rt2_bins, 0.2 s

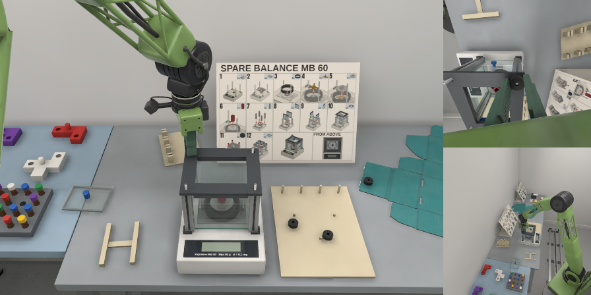R 702 24 202, 0 1 -100, 67 74 0, 25. Base. Camera 141 -451 814, 64 44 -64, 56 -83 -1

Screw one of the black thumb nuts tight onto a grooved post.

0 128 128 128 127 129 102 216 128 128 128
